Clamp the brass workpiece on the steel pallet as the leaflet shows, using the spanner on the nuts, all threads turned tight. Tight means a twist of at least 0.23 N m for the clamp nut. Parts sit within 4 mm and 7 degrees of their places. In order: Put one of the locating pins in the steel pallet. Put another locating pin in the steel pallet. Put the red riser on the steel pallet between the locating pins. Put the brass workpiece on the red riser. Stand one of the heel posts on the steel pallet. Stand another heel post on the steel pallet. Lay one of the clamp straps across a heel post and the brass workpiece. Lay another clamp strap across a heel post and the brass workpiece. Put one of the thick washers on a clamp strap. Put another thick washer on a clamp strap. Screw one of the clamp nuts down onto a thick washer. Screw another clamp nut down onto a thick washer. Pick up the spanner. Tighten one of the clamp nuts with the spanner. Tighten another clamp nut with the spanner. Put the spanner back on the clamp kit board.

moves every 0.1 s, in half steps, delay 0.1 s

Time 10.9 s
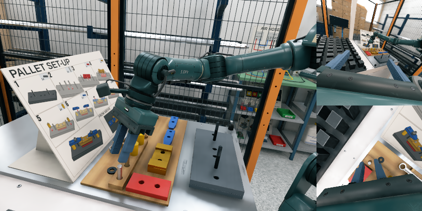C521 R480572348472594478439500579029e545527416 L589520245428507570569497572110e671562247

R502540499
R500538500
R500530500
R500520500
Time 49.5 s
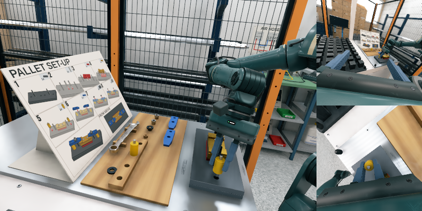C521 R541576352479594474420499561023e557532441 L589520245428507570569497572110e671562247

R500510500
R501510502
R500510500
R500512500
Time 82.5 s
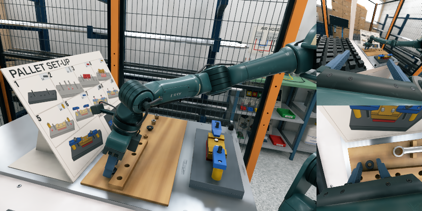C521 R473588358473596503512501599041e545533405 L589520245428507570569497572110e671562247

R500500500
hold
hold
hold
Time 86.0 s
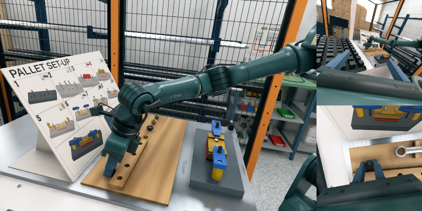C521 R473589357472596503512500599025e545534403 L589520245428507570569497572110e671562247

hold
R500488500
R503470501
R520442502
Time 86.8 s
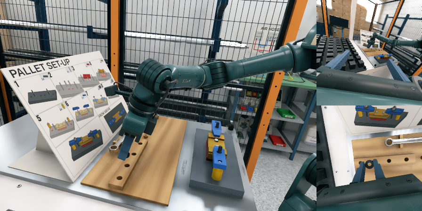C521 R484575358472596502509500600025e546531413 L589520245428507570569497572110e671562247

R620470509501486497500
R622472508501486497500
R620474509501488497500
R620474509501488497500
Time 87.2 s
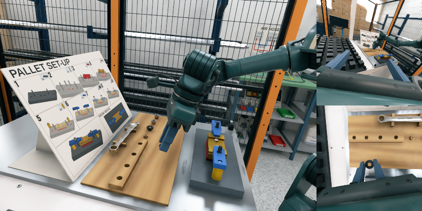C521 R509568360472596500499500600025e550532427 L589520245428507570570497572110e671562247

R618474510501488497500
R613478508501486497500e509482530
R600484507501486497500e503474524
R576492505
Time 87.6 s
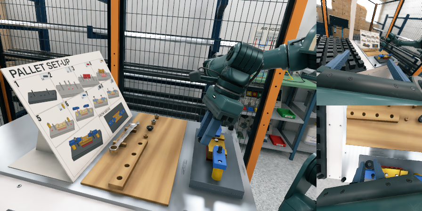C521 R533563362472596497489500599025e553530435 L589520245428507570570497572110e671562247

R551502504501496497500
R527510502
R510510501
hold
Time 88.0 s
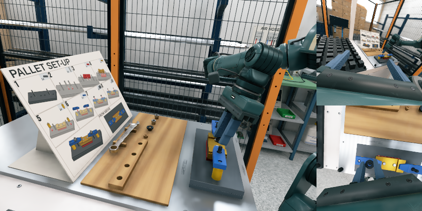C521 R543563363474596497486500599025e554529437 L589520245428507570569497572110e671562247

R502502499
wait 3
R500504500
R502508499498500501500
R502510499
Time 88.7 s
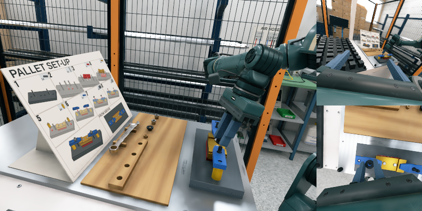C521 R543564363474596497486500599025e554529437 L589520245428507570569497572110e671562247

R502510499
R502510499
R502512499
R500512500499500503500
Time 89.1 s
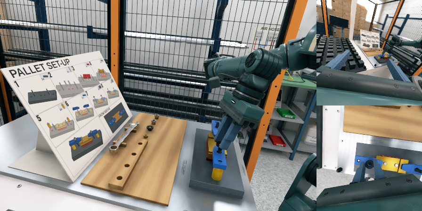C521 R543566362473596496486500599025e554530438 L589520245428507570569497572110e671562247

R500510500
R502514499
R500512500
R500510500
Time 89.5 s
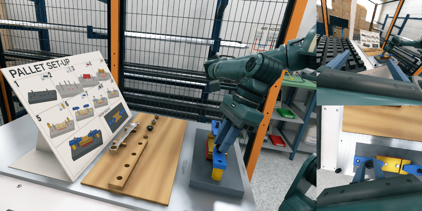C521 R543569363472596496486500599025e555531438 L589520245428507570569497572110e671562247

R500510500
R500510500
R500510500
hold
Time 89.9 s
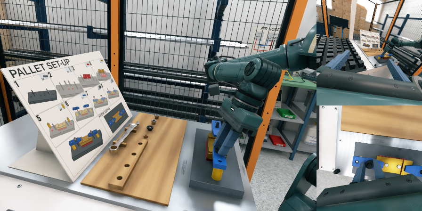C521 R543571363472596496486500599025e556532439 L589520245428507570569497572110e671562247

hold
hold
R500500500
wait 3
R500500500500500500514
hold
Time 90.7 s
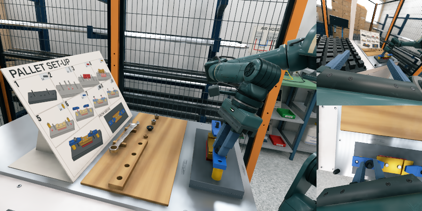C521 R543571363472596496486500599025e556532439 L589520245428507570569497572110e671562247

hold
hold
hold
hold
R500486500
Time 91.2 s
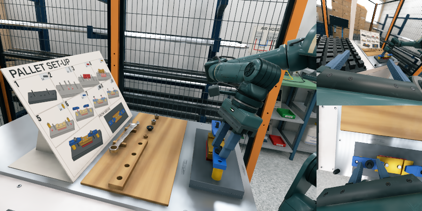C521 R543571363472596496486500599039e556532439 L589520245428507570569497572110e671562247

R497472502500500500504
R484464517499498498500
R467466539501496497500
R446486566501492497500
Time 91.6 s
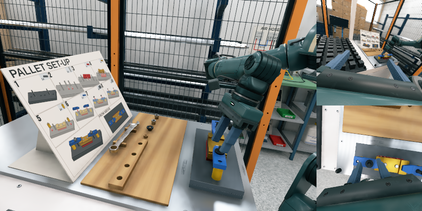C521 R542566364473596496486501599043e555529440 L589520245428507570569497572110e671562247

R430508585501488497500
R424522594501486497500
R422522595502486499500
R422522595500488500500
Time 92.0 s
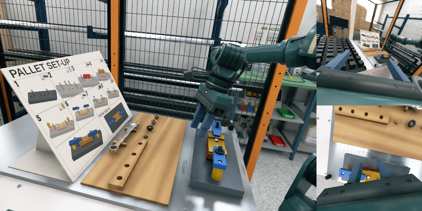C521 R529566380475597494478500598043e564519455 L589520245428507570569497572110e671562247

R423522592500488500500
R423524592502488499500
R424526594502486499500
R429528588501486497500
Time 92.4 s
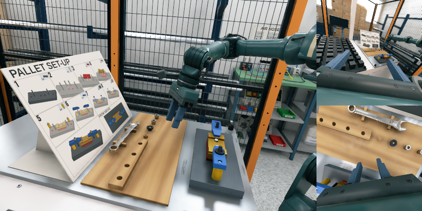C521 R510572402477597492468500595043e572510463 L589520245428507569569497572110e671562247

R437530578502488499500
R457530552500492500500
R474528530
R488522515
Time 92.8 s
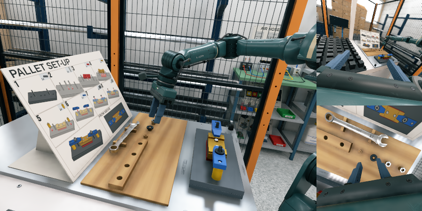C521 R499577416478597490462501592043e572511463 L589520245428507569569497572110e671562247

R497514502
R500508500
hold
R500500500
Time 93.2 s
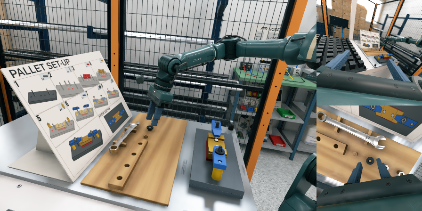C521 R497581418478597490461501592043e571512462 L589520245428507570569497572110e671562247

hold
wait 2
R497508499
R493518500
R493524500
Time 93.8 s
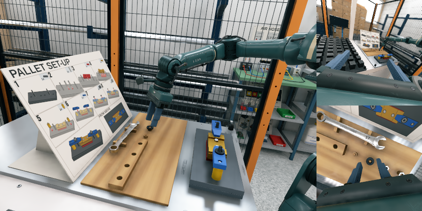C521 R497582418478597490461500592043e571513462 L589520245428507570569497572110e671562247

R496522500
R498516501
R500510500
R500504500501500502500
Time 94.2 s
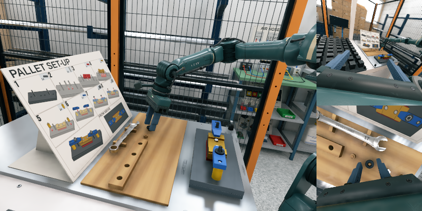C521 R496586418478597490461500592043e570515461 L589520245428507570569497572110e671562247

hold
hold
R500500500500500500475
hold
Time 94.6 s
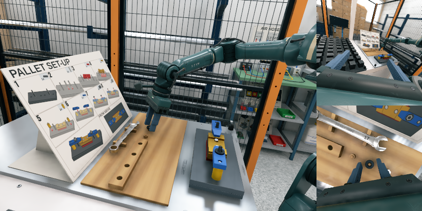C521 R496586418477597491461500592043e570515461 L589520245428507570569497572110e671562247

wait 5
R500500500500500500490
hold
hold
hold
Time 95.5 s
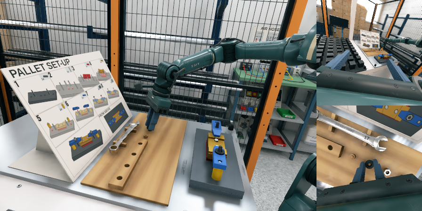C521 R496586418477597491461500592024e570515461 L589520245428507570569497572110e671562247

hold
R500484500
R503464498500498500500
R521444492500492500500
R547436485502484499500
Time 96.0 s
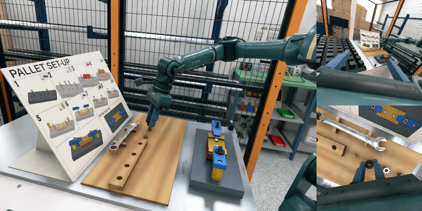C521 R496581417477597491460500592024e571514462 L589520245428507570569497572110e671562247

R578442474499462498500
R605458464499440498500
R619470460499432498500
R623472460499432498500e549442519
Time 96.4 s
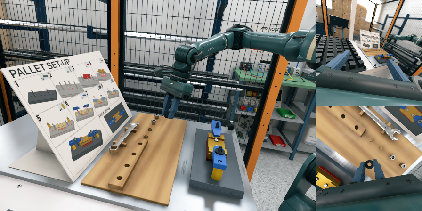C521 R514570411481597485433499574024e578502467 L589520245428507570569497572110e671562247

R623472460498434497500e550450516
R620474459498434497500e544454511
R609480464501436497500
R590486471499442498500
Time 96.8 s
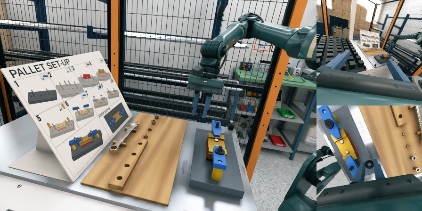C521 R540564403491597478406500535024e589490471 L589520245428507570569497572110e671562247

R566494478499462498500
R544502485499482498500
R525508492
R512510497
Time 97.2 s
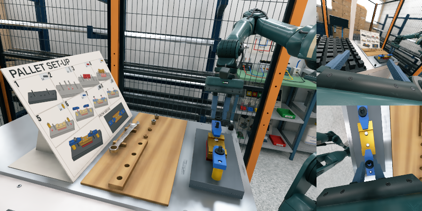C521 R553564399497597476401500512024e593485471 L589520245428507570569497572110e671562247

hold
R500502500
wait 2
R499502498
R497506499
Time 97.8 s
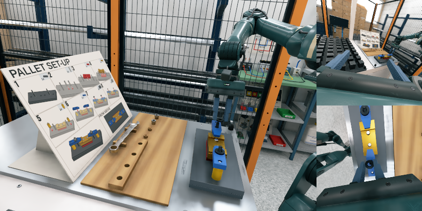C521 R553565399497597476401500512024e593485471 L589520245428507570569497572110e671562247

R495508499
R493508500
R496508500
R500510500
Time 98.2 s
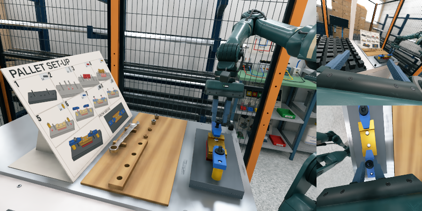C521 R552566399498597476401500512024e591487471 L589520245428507570569497572110e671562247

R500512500
R499514498
R499516498
R499510498
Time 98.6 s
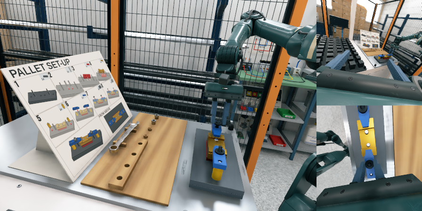C521 R552569399498597476401501512024e590487471 L589520245428507570569497572110e671562247

R499510498499500503500
R499510498
hold
R499502498
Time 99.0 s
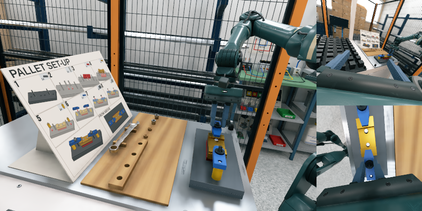C521 R552571399497597476401500512024e590488471 L589520245428507570569497572110e671562247

hold
hold
R499502498500500500514
hold
hold
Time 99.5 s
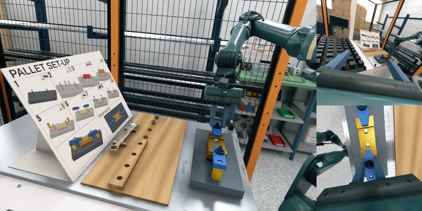C521 R552571399497597476401500512031e590488471 L589520245428507570569497572110e671562247

R502500499
hold
hold
hold
R500484500
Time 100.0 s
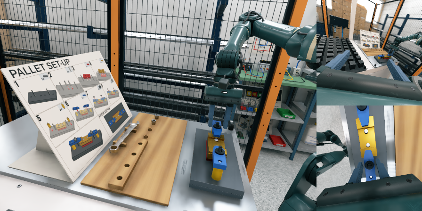C521 R552571399497597476401500512038e589488471 L589520245428507570569497572110e671562247

R495468503500500500495
R476462515502496499500
R453468531504492500500
R426490548509484499500
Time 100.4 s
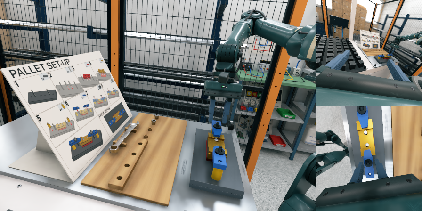C521 R550566400497597477401500511033e591487471 L589520245428507570569497572110e671562247

R405512560513476499500
R395524566516474500500
R395528569517476501500
R395528569515476502500
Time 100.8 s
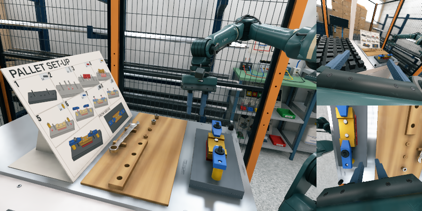C521 R532566411501599485400500496033e585494470 L589520245428507569569497572110e671562247

R393528567515476502500
R399532564516474504500
R409534558516476504500
R433532541511484503500
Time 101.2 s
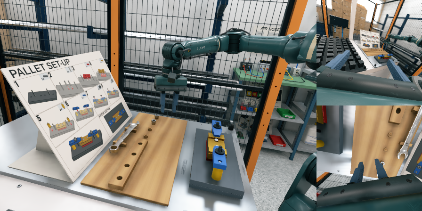C521 R510572425501600495402500478033e574508465 L589520245428507569569497572110e671562247

R461530524
R481524511
R491516505
hold
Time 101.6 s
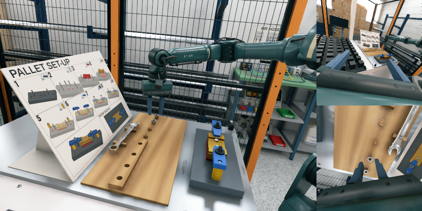C521 R500579432501600500404501472033e569516460 L589520245428507569569497572110e671562247

R500502500
hold
hold
R500512500e500494500
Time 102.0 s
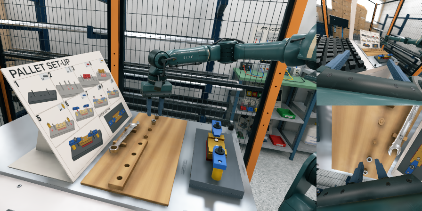C521 R500579432500600500404500472033e569516460 L589520245428507570569497572110e671562247

R499524498501500502500
R497528499499502503500
R499528498
R500520500
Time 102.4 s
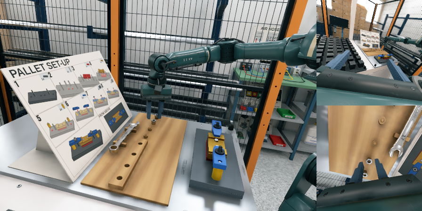C521 R499584432499600500404499472033e568516459 L589520245428507569569497572110e671562248

R500514500
hold
hold
R500500500500500500476
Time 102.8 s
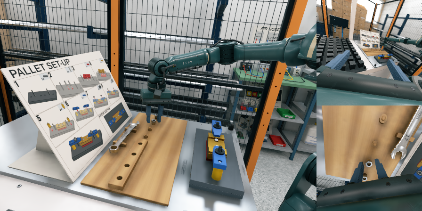C521 R499587431499600500404499472033e568517459 L589520245428507570569497572110e671562248

hold
hold
hold
hold
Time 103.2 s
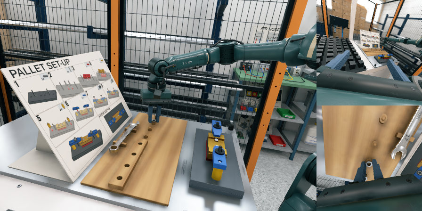C521 R499587431499600500404499472017e568517459 L589520245428507570569497572110e671562248

hold
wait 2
R500484500
R503466498
R517446490500496500500
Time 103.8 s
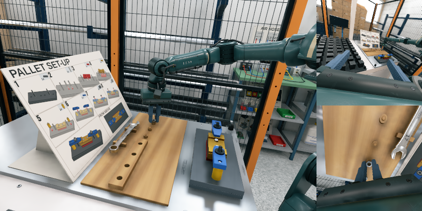C521 R500586431499600500404499472016e568516459 L589520245428507570569497572110e671562247

R534438479500488500500
R553446468502462499500
R570462457501434497500
R588472449499422498500
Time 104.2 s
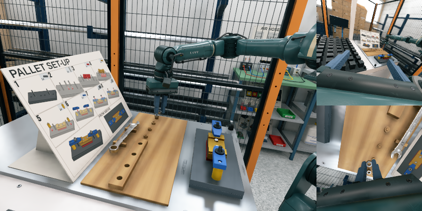C521 R506574427499600500408499460016e572510463 L589520245428507570569497572110e671562247

R598474442499420498500
R602474437501420497500
R602476437501420497500
R599476440500420496500
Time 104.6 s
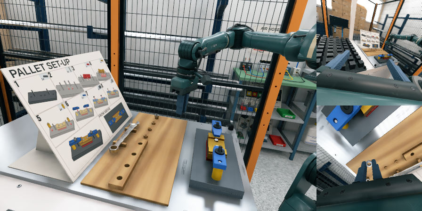C521 R526568415499600501445500416016e579501468 L589520245428507570569497572110e671562248

R592478444498422497500
R573484455499432498500
R553492468500444500500
R538500474499468498500
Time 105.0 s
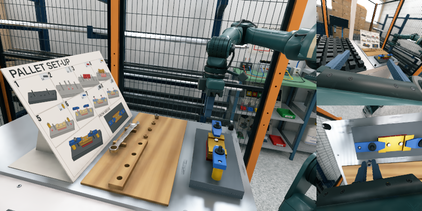C521 R545563404500600500498500400016e582497469 L589520245428507570569497572110e671562248

R531506478499488498500
R520508487
R509510495
hold
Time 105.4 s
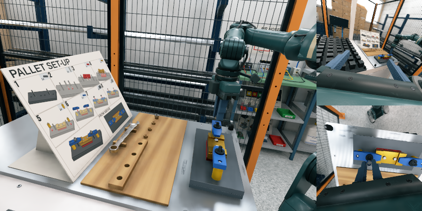C521 R552564400500600500512500401016e581498468 L589520245428507570569497572110e671562247

R500502500
hold
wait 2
R500504500
R502506499501498502500
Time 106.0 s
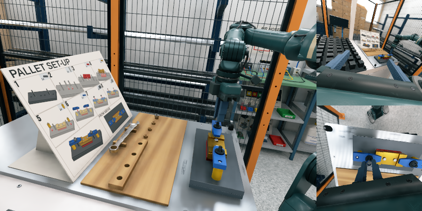C521 R552565400500600500512500401016e580498468 L589520245428507570569497572110e671562247

R501508497
R501508497
R500510500
R500510500
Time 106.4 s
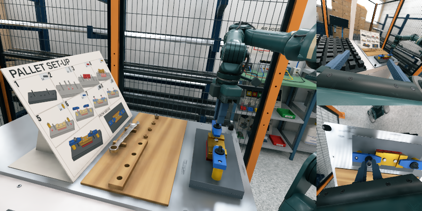C521 R552566399500600501513501401016e580499468 L589520245428507570569497572110e671562247

R500510500
R500512500
R500516500
R500518500
R500500500
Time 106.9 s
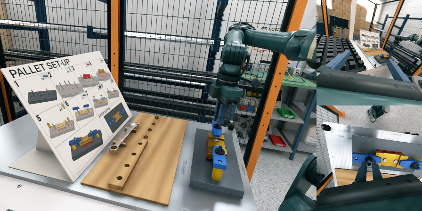C521 R552567399499600501513501401016e580499468 L589520245428507570569497572110e671562248

hold
R498502501
hold
hold
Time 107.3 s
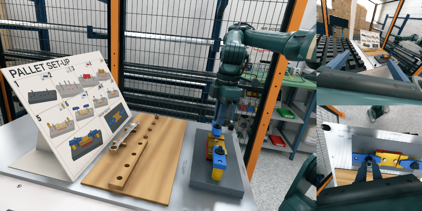C521 R552567399500600500513501401016e580499468 L589520245428507570569497572110e671562248

hold
R501498502
R501494502
R500494500
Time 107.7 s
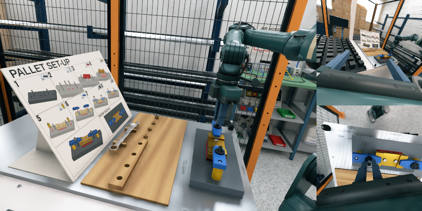C521 R552567399500600501513501401016e580499468 L589520245428507570569497572110e671562247

R500496500
hold
R500498500
hold
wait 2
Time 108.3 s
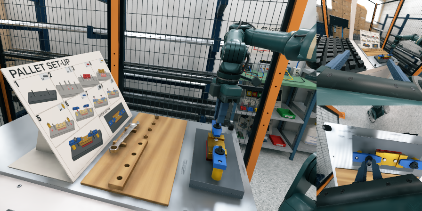C521 R552566399500600501513501401016e580499468 L589520245428507570569497572110e671562247

R500504500
R501508502498502501500
R503510501
R503510501
R500510500
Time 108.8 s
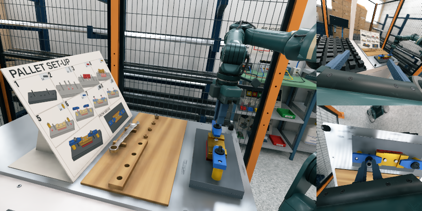C521 R553567400499600500512500401016e581498468 L589520245428507570569497572110e671562247

R500510500
hold
hold
R501502497500548500505
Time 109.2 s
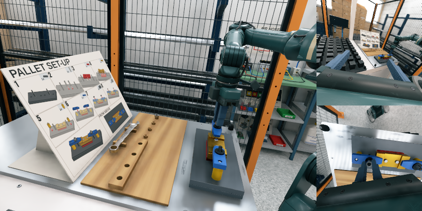C521 R552569400499600500512500401016e580498468 L589520245428507570569497572110e671562248

R501502497500594500500
R501502497497616499500
R501502497497618499500
R501502497498618501500
